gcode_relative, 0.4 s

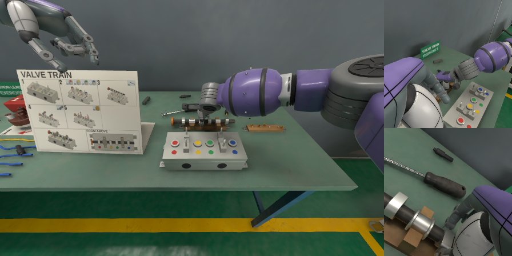R 652 -46 29, 5 0 -100, 100 -1 5, 9, tips 16 29 123, 21 63 125, 6 44 70, -10 41 62. L 462 223 341, -41 -49 -77, -77 64 0, 25, tips 15 -19 125, 15 -75 125, 6 -43 74, -10 -40 66. Base. Head 0 42. Camera 188 -1 413, 74 0 -67, 0 -100 0

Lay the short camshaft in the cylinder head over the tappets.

T1 G91 G1 X-0.3 Y-0.2 Z3.6 A0.0 B0.0 C0.0 S0.0
T1 M100 (middle) 0.0 0.1 -3.2
T1 M100 (ring) 0.0 0.0 -2.3
T2 G91 G1 X0.0 Y0.0 Z0.0 A0.0 B0.0 C0.0 S24.9
